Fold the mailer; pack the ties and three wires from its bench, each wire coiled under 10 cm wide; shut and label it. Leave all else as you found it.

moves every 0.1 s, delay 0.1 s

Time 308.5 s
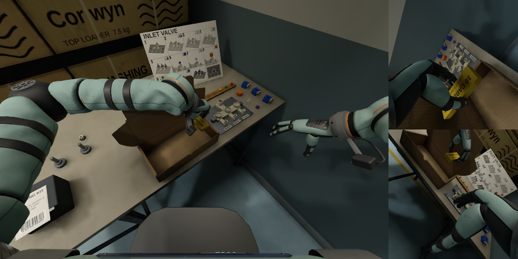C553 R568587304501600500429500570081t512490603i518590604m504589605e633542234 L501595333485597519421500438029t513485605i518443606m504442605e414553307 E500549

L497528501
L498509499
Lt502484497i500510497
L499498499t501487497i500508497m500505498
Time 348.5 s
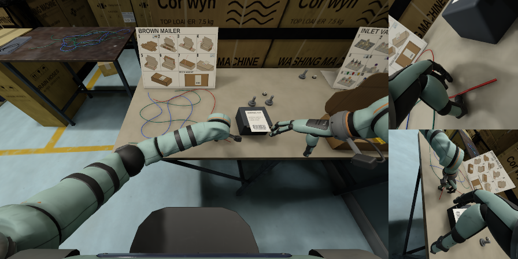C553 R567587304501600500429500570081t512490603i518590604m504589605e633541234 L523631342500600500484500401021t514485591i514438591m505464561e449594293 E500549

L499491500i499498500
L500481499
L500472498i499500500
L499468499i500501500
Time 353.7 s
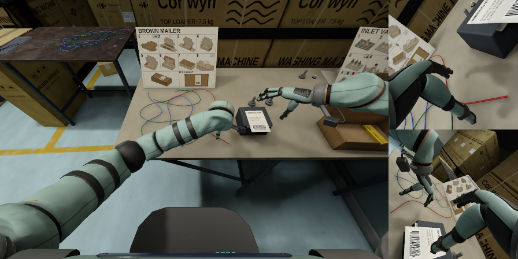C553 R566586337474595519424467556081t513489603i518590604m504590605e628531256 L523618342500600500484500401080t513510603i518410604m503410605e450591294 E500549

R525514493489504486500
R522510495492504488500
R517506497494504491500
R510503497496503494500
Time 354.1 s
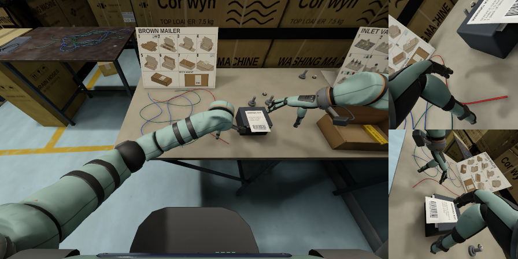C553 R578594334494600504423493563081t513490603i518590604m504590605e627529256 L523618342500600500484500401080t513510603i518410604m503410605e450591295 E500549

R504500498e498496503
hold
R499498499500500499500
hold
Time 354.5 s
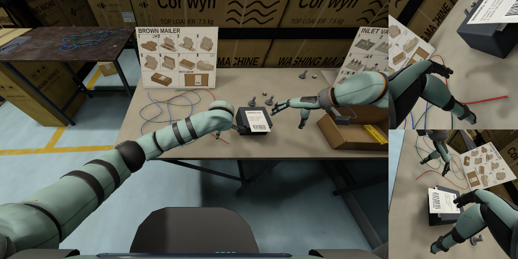C553 R581595334499600500424500566081t513490603i518590604m504590605e627528256 L523618342499600500484500401080t513510603i518410604m503410605e450591294 E500549

hold
hold
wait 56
L496497502498503494500t500498501i500502501m500503500
L493496504496506487500t500493501i500508501m500508500
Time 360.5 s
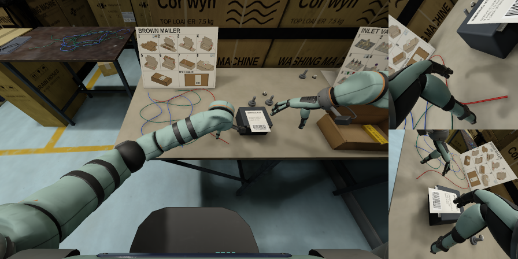C553 R581595334500600500424500566081t513490603i518590604m504590605e627528256 L523618342500600500484500401080t513510603i518410604m503410605e450591294 E500549

L491495505496507485500t500489501i500512501m500513500
L491495505496507485500t500488500i500512500m500513500e473498503
L491495505496507485500t500491500i500511500m500512500e473497502
L491495504496507485500t500493500i500512500m500512500e477501498
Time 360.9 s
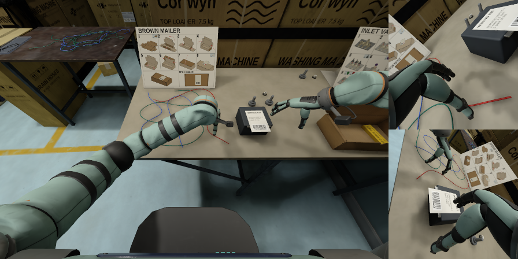C553 R581595334500600500424500566081t513490603i518590604m504590605e627528256 L521617344519598493475498403067t513502604i518422605m503422605e440592295 E500549

L492496504496507485500i500506500m500505500e481504496
L492496505496506485500t500498498i500505500m500505500
L491496505496506486500t500494499i500503500
L491497505496507486500t500497500i500503500m500502500
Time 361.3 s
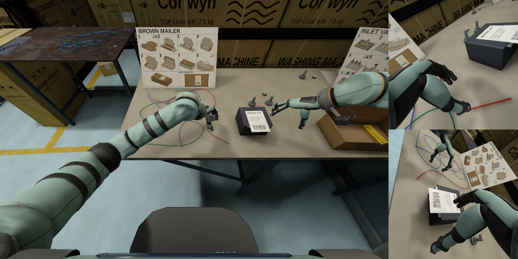C553 R581595334500600500424500566081t513490603i518590604m504590605e627528256 L518615346539591485465499406050t513494605i518432605m503432605e430593294 E500549

L492497505496507485500t500487499i500510499m500505499
L492499505496507485500t500496500i500501500m500501500
L492501505496507485500t500492500i500504500m500503500
L493503505496507485500t500502500i500495500m500498500
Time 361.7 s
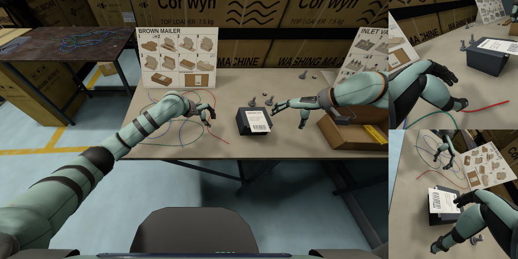C553 R581595334500600500424500566081t513490603i518590604m504590605e627528256 L516614349555579474455502411035t513485604i518439605m503436605e426595291 E500549

L495505503496506485500m500499500
L498507501496506486500
L499511499497506487500
L501512498498506488500
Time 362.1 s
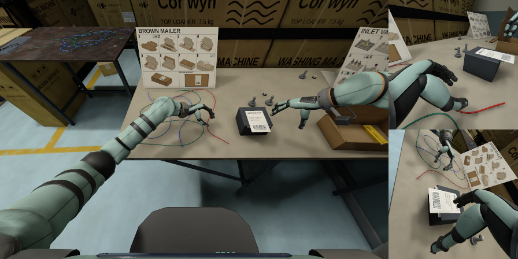C553 R581595334500600500424500566081t513490603i518590604m504590605e627528256 L514617350568564463447508415039t513486604i518435605m503435605e427598289 E500549

L500508498498503493500
hold
hold
L499498499501500500500
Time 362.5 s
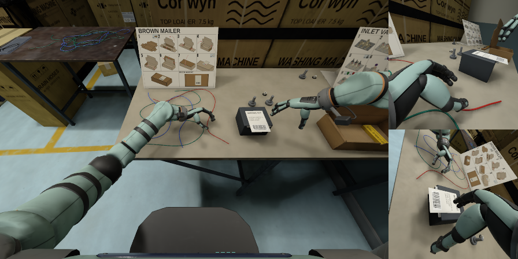C553 R581595334500600500424500566081t513490603i518590604m504590605e627528256 L515620350573554458444511418040t513487604i518434605m503435605e431600287 E500549

hold
hold
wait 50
R486499500500497500500t500508502i500493502m500497500
R474500501500493500500t500514502i500487502m500492500
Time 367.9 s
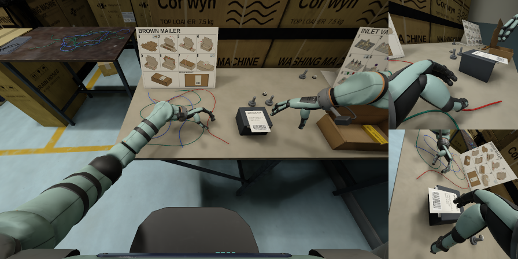C553 R581595334500600500424500565081t513490603i518590604m504589605e627528256 L515620350573555458444512418040t513487604i518434605m503435605e431600287 E500549

R470500501501492500500t500517501i500485501m500488500 L499499499
R469500501501492500500i500489500m500488500
R470500501500492500500t500510500i500490500m500488500
R470500501500492500500t500511500i500489500m500488500
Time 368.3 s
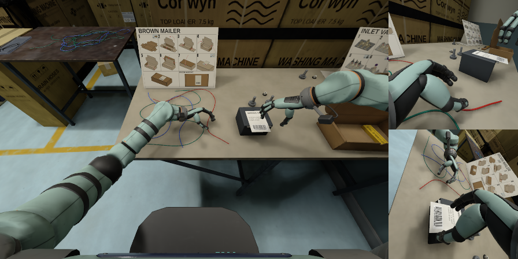C553 R568596335500600500417500555056t513507604i518573606m504577605e625529263 L515620350573555458444512418040t513487604i518434605m503435605e431600287 E500549

R470500500500492500500t500514500i500489500m500488500
R471500500500492500500i500489500m500488500
R471501501500492500500t500503500i500494500m500493500
R470502502500492500500t500502500i500496500m500495500
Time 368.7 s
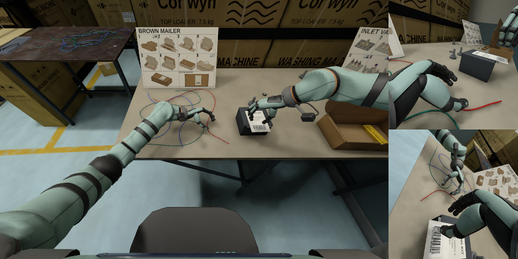C553 R555597335500600500411500545029t513520605i518560606m504562605e621531272 L515620350573555458444512418040t513487604i518434605m503435605e431600287 E500549

R471504502501493500500t500502499i500497499m500499499
R472506502501493500500t501510498i499492498m500497499
R472509502500492500500t500501500i500498500m500499500
R473511503500492500500t501506499i500496499m500497500
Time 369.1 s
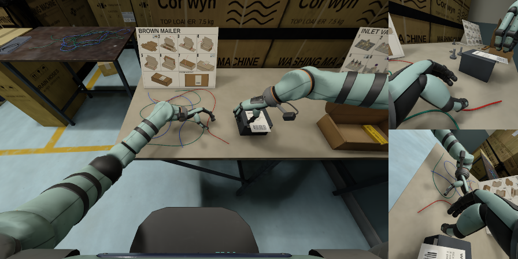C553 R543600337501600500406501534020t513524604i518554605m504559604e616534281 L515620350573555458444512418040t513487604i518434605m503435605e431600287 E500549

R474512504501492500500t500496501i500504501m500499501
R475512504501492500500
R475513504500492500500
R477512504500493500500
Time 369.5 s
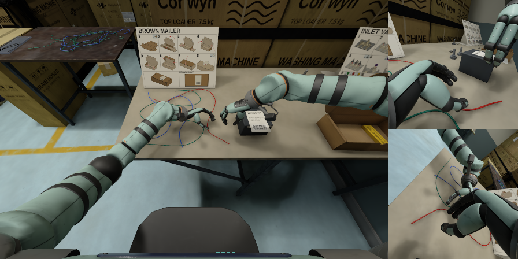C553 R532606339501600500402501522022t513522604i518557605m504558605e609539290 L515620350573555458444512418040t513487604i518434605m503435605e431600287 E500549

R485506502
hold
hold
hold
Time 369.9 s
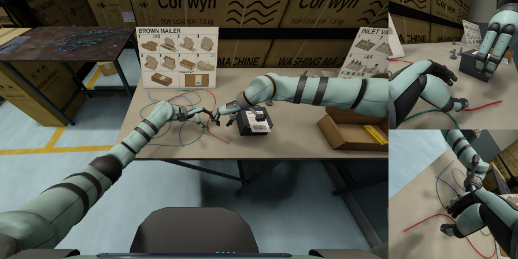C553 R527609340501600500402501517024t513521604i518557605m504558606e604542294 L515620350573555458444512418040t513487604i518434605m503435605e431600287 E500549

R500499498
hold
R499499499500499500500e497491502
Re490477506
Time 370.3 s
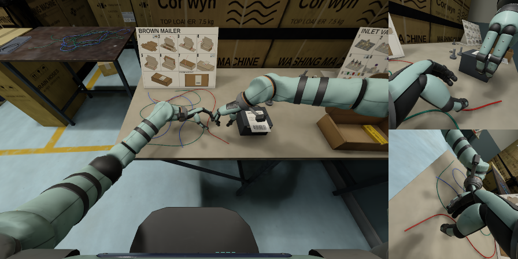C553 R527609340501600500402501517024t513521604i518557605m504558606e604542294 L515620350573555458444512418040t513487604i518434605m503435605e431600287 E500549

Re486469507
Re483468507
Re482471506 Le502499501
Re481474505
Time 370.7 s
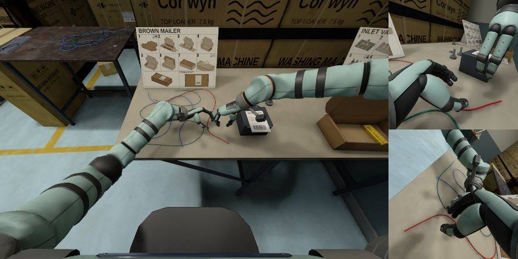C553 R527609340500600500401500517024t513521604i518557605m504558606e599530297 L515620350573555458444512418040t513487604i518434605m503435605e431601287 E500549

Re481478505
Re481479504
Re481482504
Re482484503
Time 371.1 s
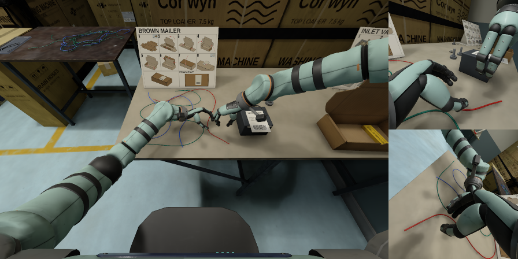C553 R527609340500600500401500517024t513521604i518557605m504558606e591519298 L515620350573555458444512418040t513487604i518434605m503435605e431601287 E500549

R500498498e481486503
Re479486503
R499499499500502500500e480488503
R498504497500518501500e494494500 L499501496
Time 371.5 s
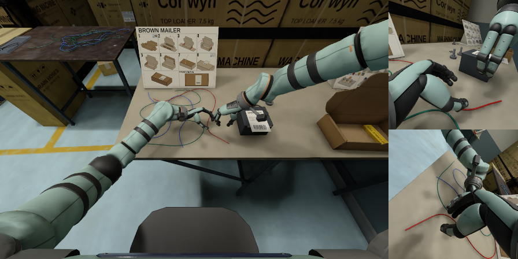C553 R527609340501600500401500517024t513521604i518557605m504558606e583512299 L515620350573555458444512418040t513487604i518434605m503435605e431600287 E500549

R498513493500539501500 L498504491
R499517491500551500500 L499506489
R500517490500554500500 L499507489
R500517490501554500500 L499506493
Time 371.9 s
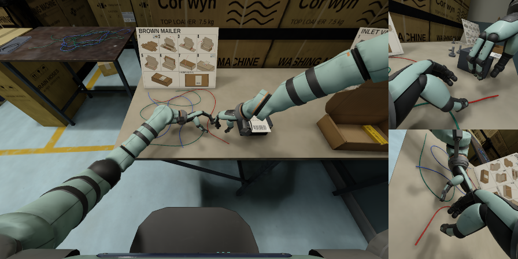C553 R527615338500600499428501569024t513521604i518557605m504558606e586514299 L515623347573555459444512418040t513487604i518434605m503435605e430602285 E500549

R499517491502554500500e493535514 L499508497
R498513494502554501500e474524518 L499508499
R497508496502553501500 L498507499
R498511497501536500500 L498504499
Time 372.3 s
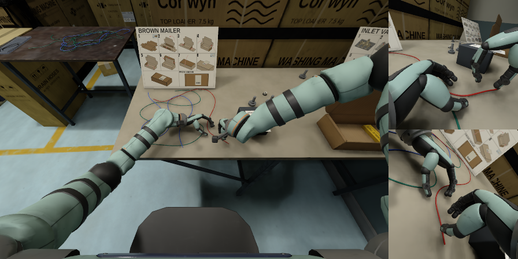C553 R527622334500600499500501600024t513521604i518557605m504558606e584527304 L514626345573555458444512418040t513487604i518434605m504435605e430604283 E500549

R498515498t500499500i500501500m500501500
R498512499501484500500t500493500i500507500m500507500 L500501499
R499504500500457500500t500491500i500509500m500509500e528501490 Lt499499500i500501500
R500501499500445500500t499491500i500509500m499509500e530491487 L502501500500501500500t499495500i500505500m499504500
